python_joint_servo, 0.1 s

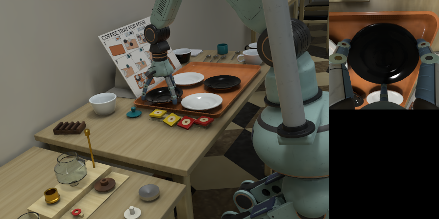R joints 9 27 110 4 33 18, 433 -71 789, 0 1 -100, 86 -51 -1, 142, tips 0 -83 146, 71 41 146, -71 40 146. Torso joints 190. Base. Camera -252 1000 1305, 49 -77 -41, -86 -50 -11
arm.servo_j([0.159, 0.467, 1.918, 0.077, 0.577, 0.309])
arm.gripper.move(0.142)
arm.move_thumb(0.000, -0.083, 0.146)
arm.move_index(0.071, 0.041, 0.146)
arm.move_middle(-0.071, 0.040, 0.146)
torso.move(0.190)
base.move(0.000, 0.000, 0.000)

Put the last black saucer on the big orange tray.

arm.servo_j([0.156, 0.465, 1.921, 0.072, 0.572, 0.315])
arm.gripper.move(0.134)
arm.move_thumb(0.000, -0.069, 0.150)
arm.move_index(0.054, 0.030, 0.152)
arm.move_middle(-0.056, 0.030, 0.151)
